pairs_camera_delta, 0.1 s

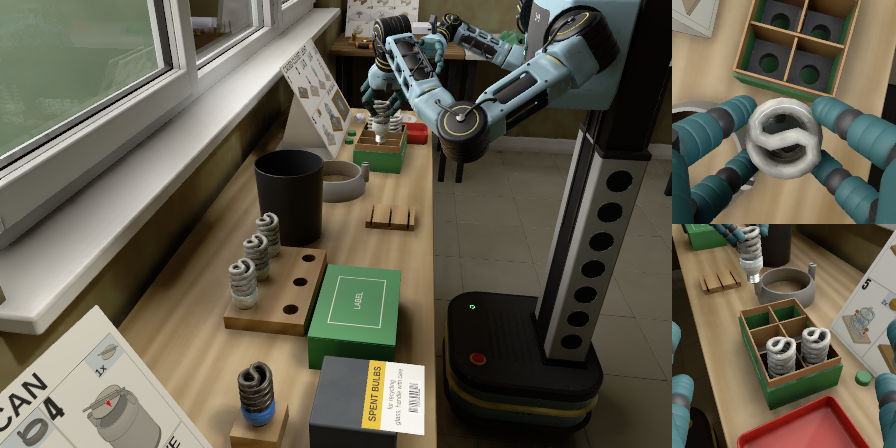R 247 -486 1566, -53 66 -53, -83 -28 48, 112, tips 19 -66 131, 19 66 131, -19 66 131, -19 -66 131. L 116 -296 1315, -3 54 84, 100 -3 5, 29, tips 19 23 130, 19 -23 131, -19 -22 131, -19 22 131. Base. Camera 1373, 0 -86 -51

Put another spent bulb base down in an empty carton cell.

R: position x=+0 y=+0 z=+0 thumb thumb_x=+0 thumb_y=+0 thumb_z=+0 index index_x=+0 index_y=+0 index_z=+0 middle middle_x=+0 middle_y=+0 middle_z=+0 ring ring_x=+0 ring_y=+0 ring_z=+0 | L: position x=-12 y=-27 z=+56 rotation rx=+0.5 ry=+9.3 rz=+5.3 grip=-15 thumb thumb_x=+0 thumb_y=-11 thumb_z=-3 index index_x=+0 index_y=+18 index_z=-6 middle middle_x=+0 middle_y=+17 middle_z=-6 ring ring_x=+0 ring_y=-18 ring_z=-6 | base forward=+0 left=+0 turn_left=+0.0
